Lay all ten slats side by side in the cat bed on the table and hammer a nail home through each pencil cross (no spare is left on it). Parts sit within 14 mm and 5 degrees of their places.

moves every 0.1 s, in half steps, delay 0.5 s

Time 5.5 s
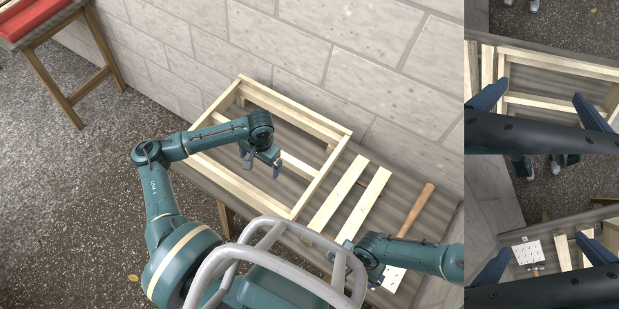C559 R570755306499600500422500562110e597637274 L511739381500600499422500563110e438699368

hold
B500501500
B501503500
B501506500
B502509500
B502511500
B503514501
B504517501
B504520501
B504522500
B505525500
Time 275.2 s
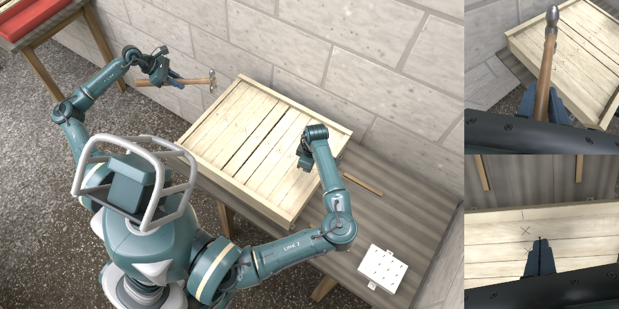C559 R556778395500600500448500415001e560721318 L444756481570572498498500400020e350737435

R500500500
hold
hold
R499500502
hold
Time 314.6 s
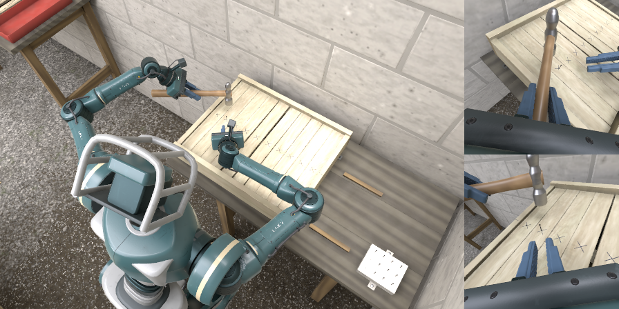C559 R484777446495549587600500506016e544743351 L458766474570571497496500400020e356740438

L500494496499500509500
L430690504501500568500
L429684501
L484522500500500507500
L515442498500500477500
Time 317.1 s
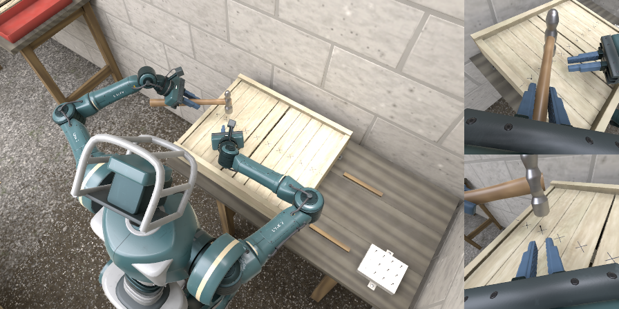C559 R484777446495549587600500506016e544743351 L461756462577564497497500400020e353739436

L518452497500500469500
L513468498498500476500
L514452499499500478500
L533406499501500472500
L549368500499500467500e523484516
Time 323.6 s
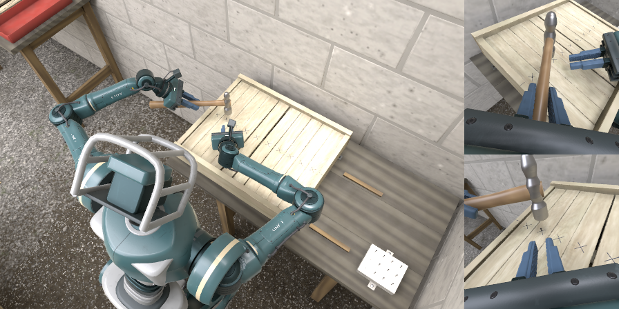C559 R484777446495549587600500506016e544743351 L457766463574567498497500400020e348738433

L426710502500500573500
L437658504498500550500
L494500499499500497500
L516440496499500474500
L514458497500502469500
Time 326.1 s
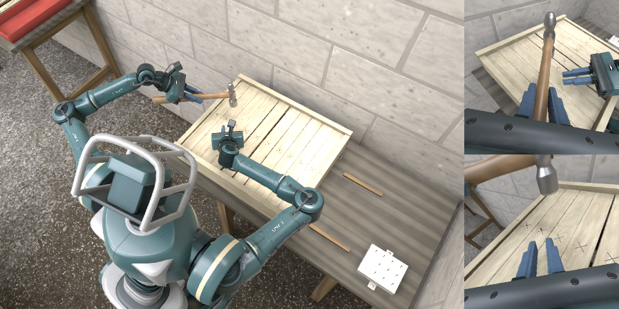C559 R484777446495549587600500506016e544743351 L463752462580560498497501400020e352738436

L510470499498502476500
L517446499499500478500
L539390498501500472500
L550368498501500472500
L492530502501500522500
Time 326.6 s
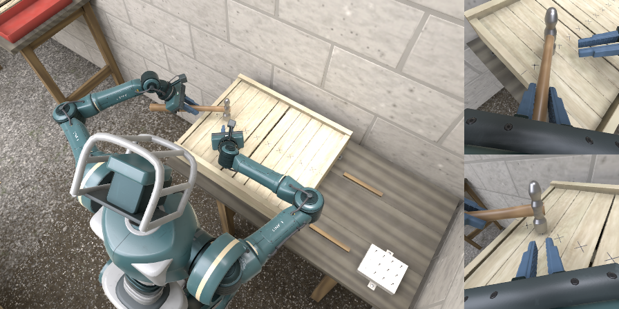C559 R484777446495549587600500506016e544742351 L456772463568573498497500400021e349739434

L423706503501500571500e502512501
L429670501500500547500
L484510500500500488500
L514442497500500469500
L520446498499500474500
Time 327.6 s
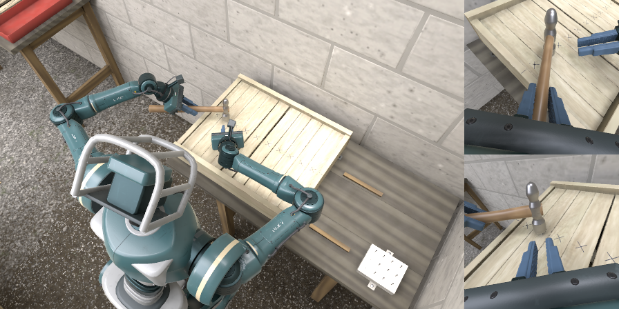C559 R484777446495549587600500506016e544743351 L455772463570571498497500400021e348739433

hold
L536420498500500481500
L555378498499500478500
L498526499501500526500
L427708500502500574500e510510506
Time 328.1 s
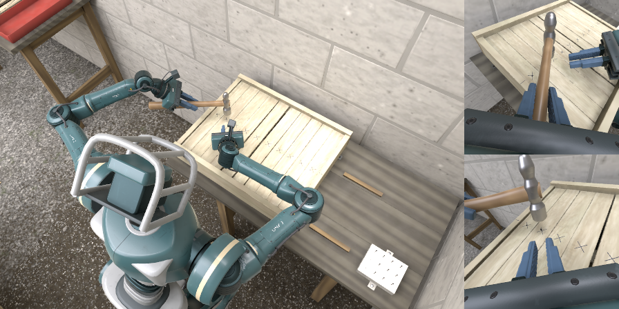C559 R484777446495549587600500506016e544743351 L456766463575566498497500400020e346738432

L436662501500500549500
L491504499500500496500
L515444498499500474500
L515462498499502471500
L513470498498502476500
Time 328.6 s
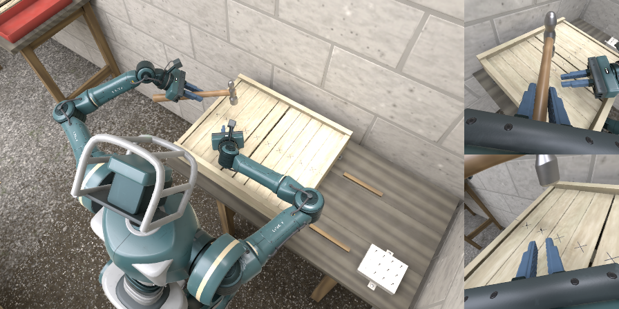C559 R484777446495549587600500506016e544743351 L458766462569573498497500400021e352739435

L519446500499500478500
L540386499501498472500
L548368499501500472500
L491528499502500520500
L425704504501500571500
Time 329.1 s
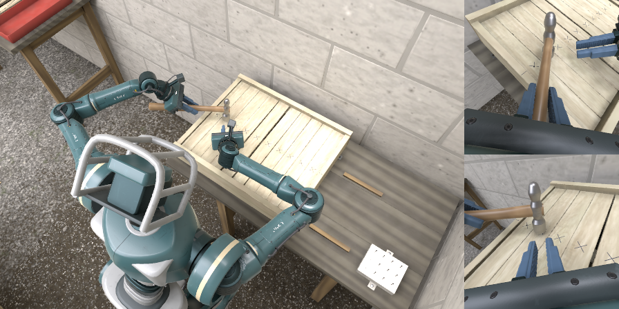C559 R484777446495549587600500506016e544743351 L455772463570571497496500400021e348738433

L435666503499500551500
L492508498499500497500
L514450497499500474500
L514464497499502471500
L512470500500502477500
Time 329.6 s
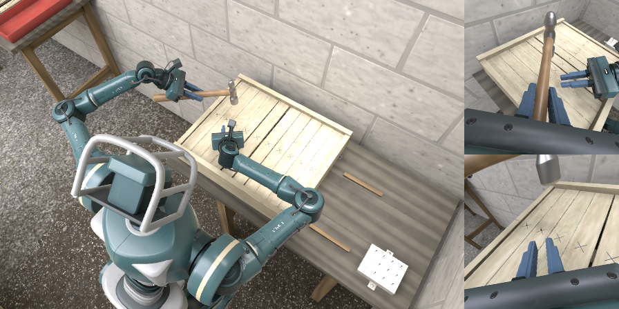C559 R484777446495549587600500506016e545743351 L458765462570572498497501400021e351739435

L519446500501500479500e497488498
L540388499499500471500
L550366498499500471500
L491528499501498522500
L426702502501498571500
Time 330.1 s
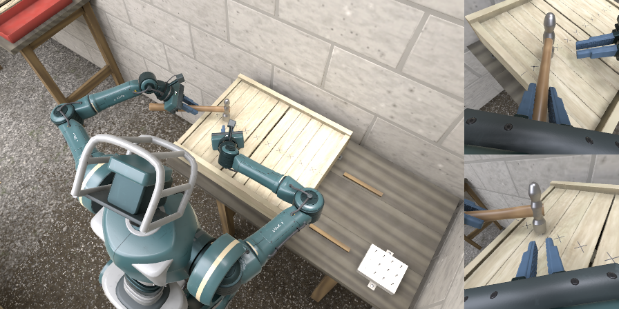C559 R484777446495549587600500506016e544743351 L455772462571570497496500400021e348739433

L433666502499500551500
L489510498500502496500
L514450497501502472500
L514466499501500472500
L512470500499500478500
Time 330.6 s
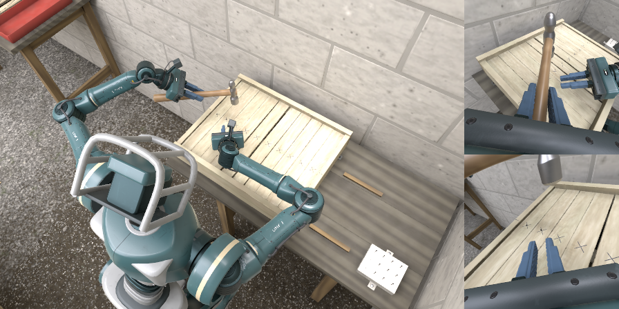C559 R484777446495549587600500506016e544742351 L458765462570571498497500400021e351739435

L519444500499500478500
L540384499500500469500e511486509
L550364498499500471500e522480518
L494526499501500522500
L423706503501500571500
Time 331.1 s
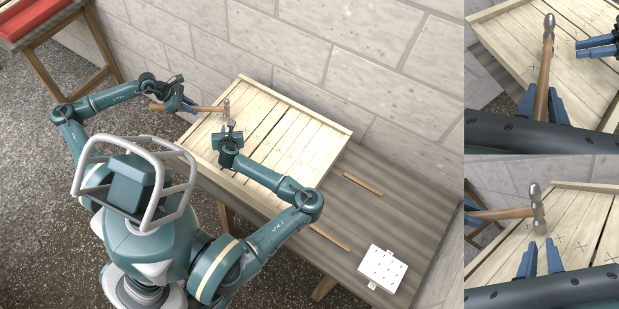C559 R484777446495549587600500506016e544742351 L455772463571570498497500400021e348739433

L430672504500498547500
L487516499500500488500
L519448495500500469500
L523448497501502472500
L512460500500502481500
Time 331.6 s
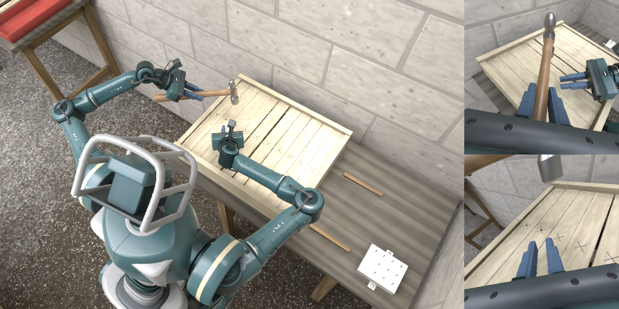C559 R484777446495549587600500506016e544743351 L459765462571571498497500400021e351738435

L499462502499500486500
L495476501
hold
hold
L501496498500500496500
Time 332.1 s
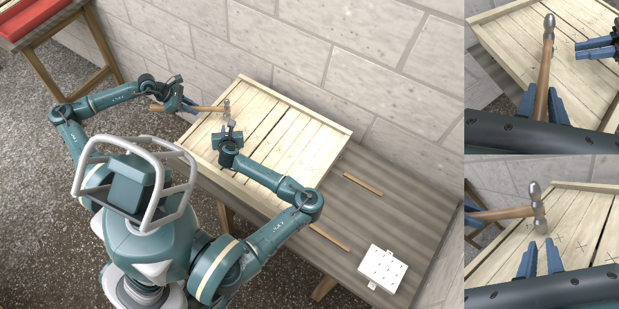C559 R484777446495549587600500506016e544743351 L456771462573568498496500400021e347738432

hold
hold
L536416498500500481500
L556370497500500477500
L501516498503500523500
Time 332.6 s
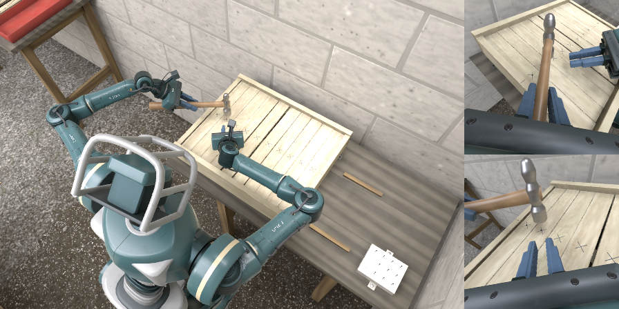C559 R484777446495549587600500506016e544743351 L455767463576565497497500400020e346738432

L427706500500500573500e510508506
L435668503498500550500e501508498
L491510499500500496500
L514450497501500472500
L514464497499502471500
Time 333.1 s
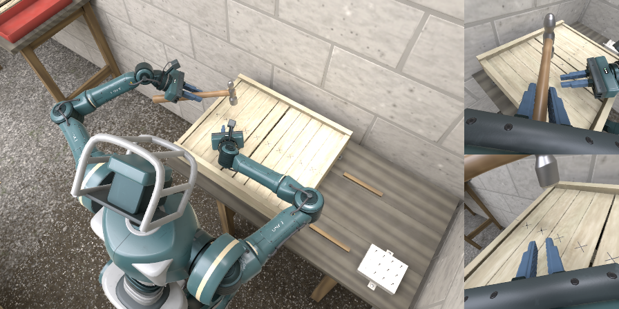C559 R484777446495549587600500506016e544743351 L461757462576565498497501400021e351737435

L510470499500502477500
L517446499502500478500
L540384499499500471500
L550362498499500471500
L495522501501500522500
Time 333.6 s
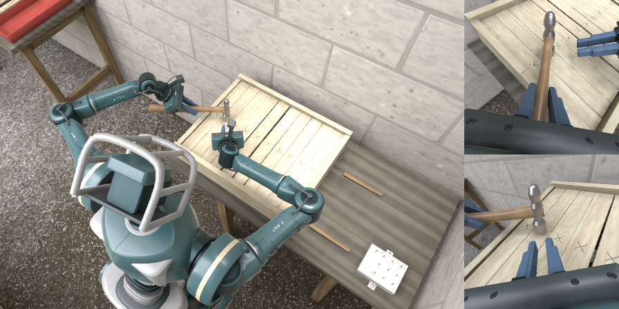C559 R484777446495549587600500506016e544742351 L455773462570571497497500400021e348738433

L426704502501498571500
L432674503500498547500
L487518499501500491500
L514446497501502472500
L521446501501502472500
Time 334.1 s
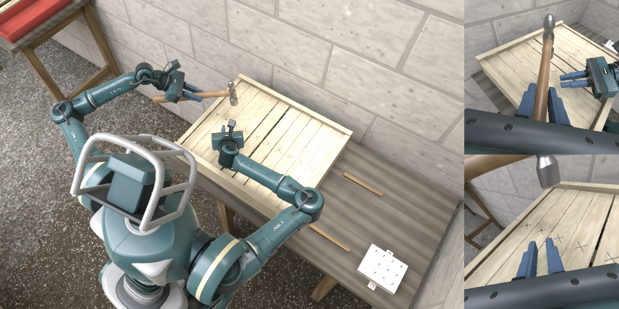C559 R484777446495549587600500506016e544742351 L461757462577564498497501400021e350737435

L512462514498502480500
L502464532499500486500
L496478545501498491500e509494508
L499488548
L499496532
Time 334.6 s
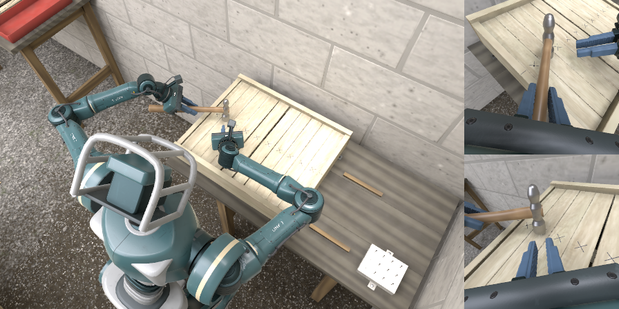C559 R484777446495549587600500506016e544742351 L455772462572569498497500400021e347739432

L500496512
hold
hold
L505504461
L516492428499500495500
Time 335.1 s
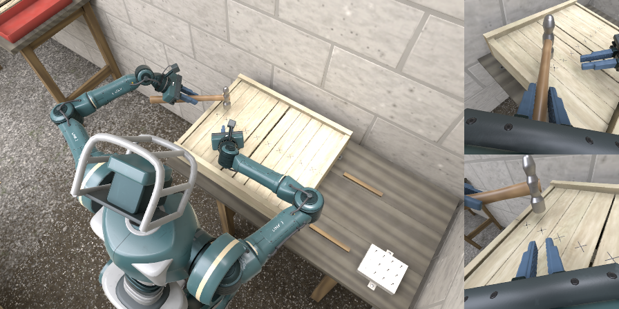C559 R484777446495549587600500506016e544742351 L455767472576565498497500400021e350738434

L540416438500502481500
L548364475499502474500
L491518499501500522500
L425700504501500571500
L436666501499500551500
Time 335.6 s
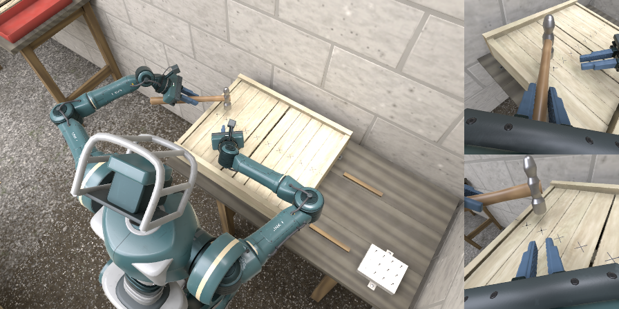C559 R484777446495549587600500506016e544742351 L456767465576565498498500400021e347738432

L491512499499500497500
L514452497499500474500
L513464498499502471500
L512470500498502476500
L518444501501500479500
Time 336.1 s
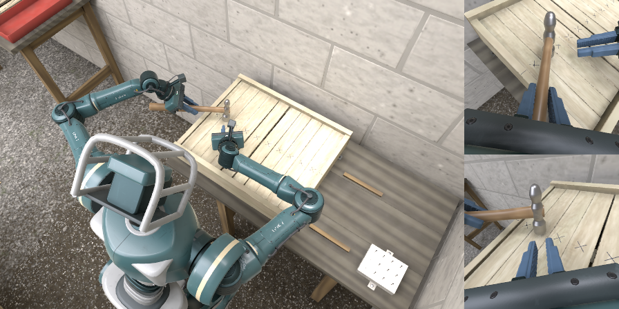C559 R483778446495549587600500506016e544742351 L452779463561579498497500400021e350739434

L540384499501498472500e513486510
L551360496500500469500e524480519
L493524500502500520500e514492511
L425706504501500571500
L432674503499498548500
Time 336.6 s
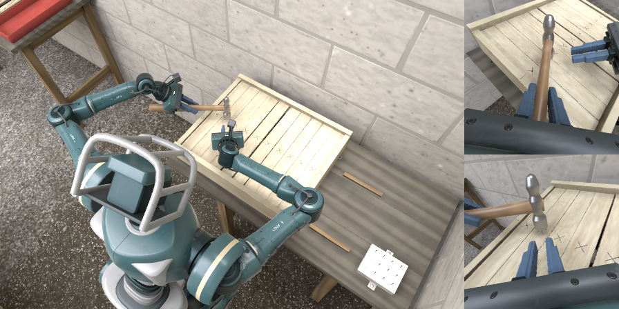C559 R484777446495549587600500506016e544742351 L456768462576565497496500400021e347738432

L487516499499500490500
L516446496500500469500
L521448501501500472500
L510460515500502481500
L500464531500500484500
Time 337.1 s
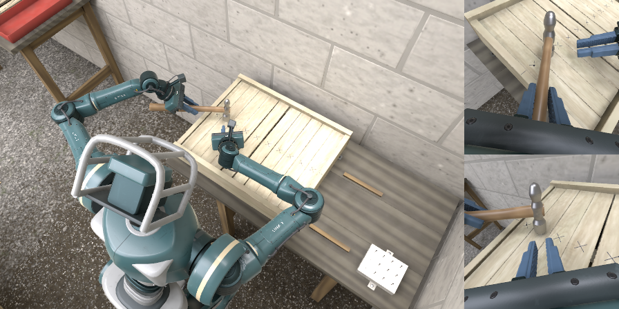C559 R484777446495549587600500506016e545743351 L452779463562578498497500400021e349738434

L496478545
L499490548
L501494533
hold
hold
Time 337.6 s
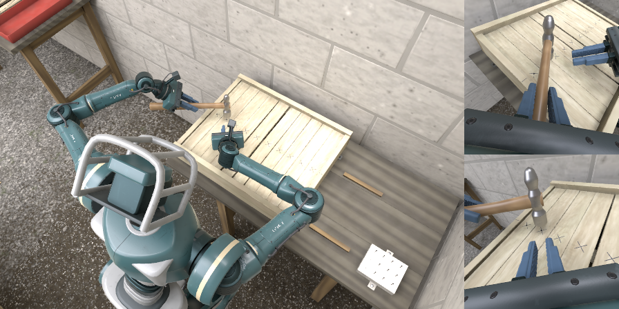C559 R484777446495549587600500506016e545743351 L455767466576564497496500400021e347738432

hold
R531498477500506500500
R561498450497514501500e536496452
R581496437496516502500e549488431
R583496433496516502500e545488427
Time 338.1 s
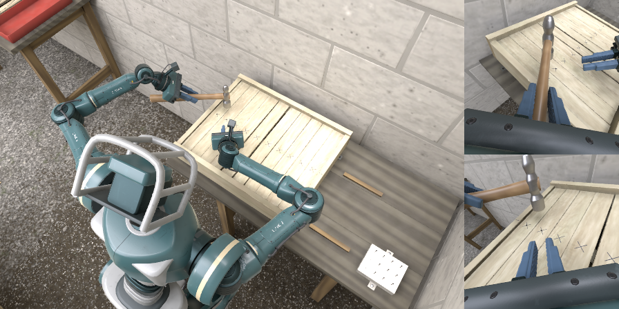C559 R484777446495549587600500506016e545743351 L455767472577564498497500400020e349738434

R586498431496518502500e545488418
R588496429495518501500
R586496431493518503500
R586496431493518503500
R586498431496518502500e522484406
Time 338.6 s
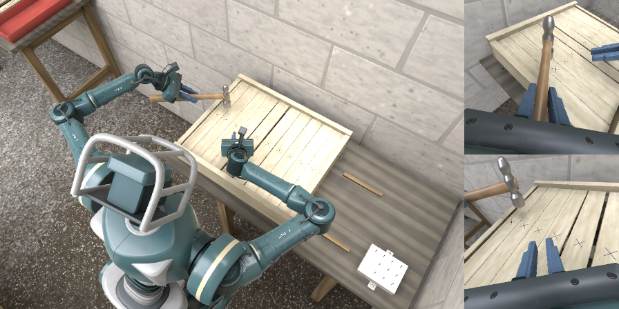C559 R498777434503551586600501495016e553741338 L455767472577564498497500400020e349738434

R586498431496518502500
R585496430495518501500
R584496432495518501500
R584496432496518502500
R586498431496518502500e489484407
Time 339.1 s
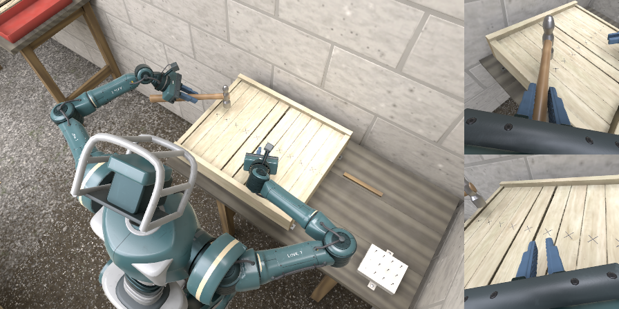C559 R521776415516555582598503479016e562738313 L455767472577564498497500400020e349738434

R586498428495518501500
R585496430495518501500
R585500430495518501500
R586506428496518502500
R582512426496520502500
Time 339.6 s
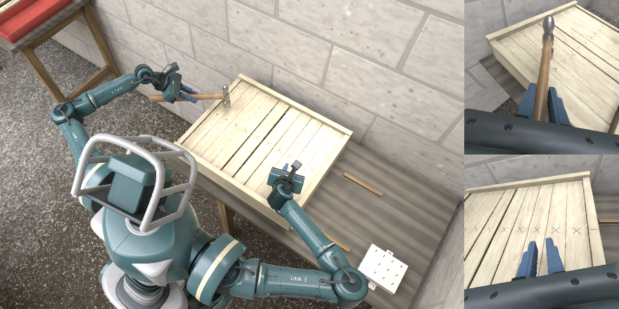C559 R544775396528558576593504463016e561735287 L455767472577564498497500400020e349738434

R579518424495520501500
R576524425495518501500
R575530424495518501500
R573534423496518502500
R570538423496518502500
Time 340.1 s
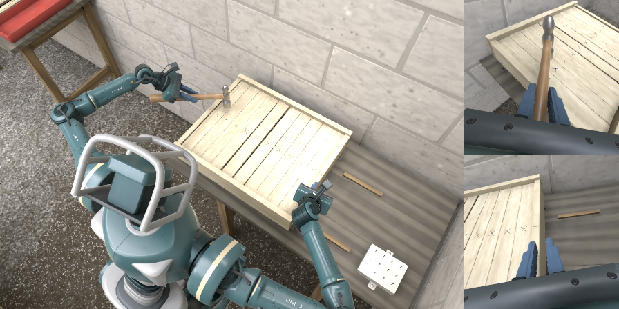C559 R566776377539562568585503448016e554735265 L455767472577564498497500400020e349738434

R570540423495518501500
R570540423495518501500
R568538422496518502500
R567540424496518502500e484502483 Le499500497
R559544433495516501500
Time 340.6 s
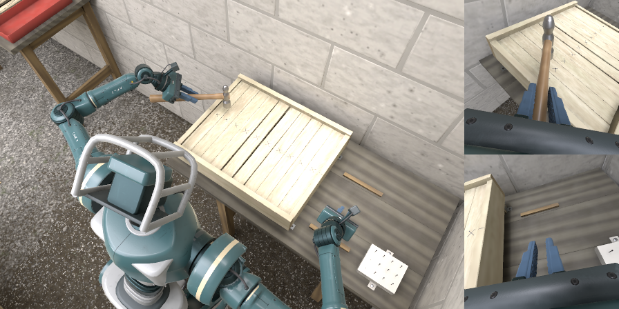C559 R586784357548565558576502435016e545734252 L455767472577564498497500400020e349738434

R548548447496512502500
R527554467
R510552487500502500500
R501534498
hold
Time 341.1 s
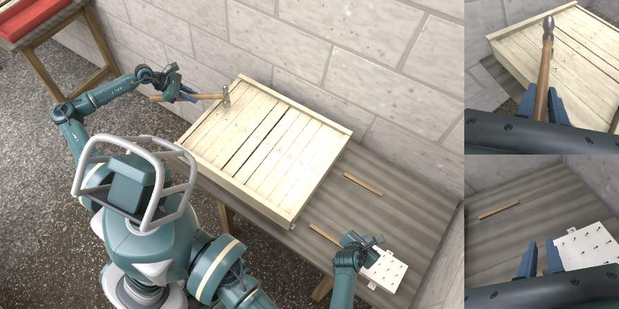C559 R603795337556569547564501423016e541733247 L455767472577564498497500400020e349738434

R500500500
hold
R502502501
R506510506498502499500
R513522510
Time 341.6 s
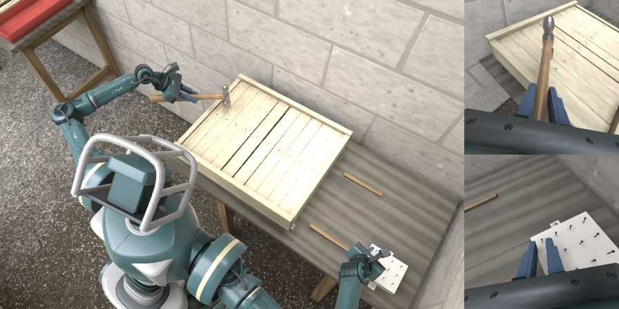C559 R607805333556569545562500422016e542734249 L455767472577564498497500400020e349738434

R512522507
R505518503
hold
hold
R501500498
hold
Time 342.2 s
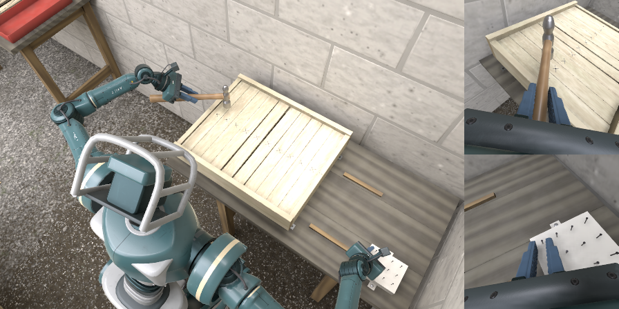C559 R609808334557569544561499421016e545735252 L455767472577564498497500400020e349738434

R500500500500500500497
R500500500500500500496
hold
R498500499500500500497
hold
R500500500500500500497
